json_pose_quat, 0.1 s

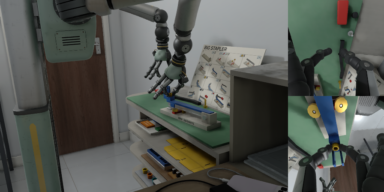R 453 56 884, -14 36 -92, -98 -20 7, 11, tips 0 -16 144, 23 91 138, 0 13 147, -23 94 136. L 524 346 906, -1 0 -100, 98 19 -1, 18, tips 0 19 145, 23 -99 133, 0 -17 146, -23 -95 135. Base. Camera 30 -1125 1203, 24 94 -25, 96 -26 -6
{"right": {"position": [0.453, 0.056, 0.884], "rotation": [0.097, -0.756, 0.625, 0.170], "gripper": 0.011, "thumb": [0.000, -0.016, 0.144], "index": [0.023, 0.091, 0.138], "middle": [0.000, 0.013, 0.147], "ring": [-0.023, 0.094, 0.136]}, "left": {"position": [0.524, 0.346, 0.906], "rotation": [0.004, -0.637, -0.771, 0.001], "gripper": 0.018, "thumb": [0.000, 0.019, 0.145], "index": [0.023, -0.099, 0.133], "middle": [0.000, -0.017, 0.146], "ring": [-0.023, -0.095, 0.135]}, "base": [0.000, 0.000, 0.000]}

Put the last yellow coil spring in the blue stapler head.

{"right": {"position": [0.453, 0.057, 0.883], "rotation": [0.095, -0.756, 0.625, 0.168], "gripper": 0.000, "thumb": [0.000, -0.012, 0.143], "index": [0.023, 0.089, 0.140], "middle": [0.000, 0.007, 0.145], "ring": [-0.023, 0.096, 0.135]}, "left": {"index": [0.023, -0.103, 0.129], "middle": [0.000, -0.017, 0.147], "ring": [-0.023, -0.100, 0.131]}}
